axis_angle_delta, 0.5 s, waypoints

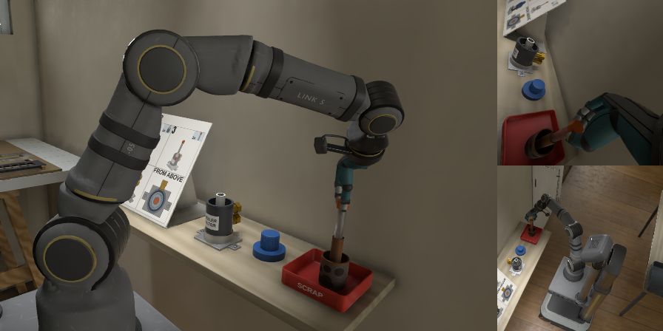R 472 -168 179, 0 0 -100, 79 61 0, 17, tips 13 24 104, 18 54 105, 3 53 105. Base. Camera -138 -479 407, 71 65 -25, 69 -72 7

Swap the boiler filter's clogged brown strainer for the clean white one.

position: -1.2 9.0 6.0; rotation: 0.24 -0.23 0.95 16.5; gripper: 0.2; thumb: 0.1 1.5 -0.4; index: -0.1 -1.0 -0.3; middle: 0.0 -0.6 -0.2
base: 0.0 0.0 0.0
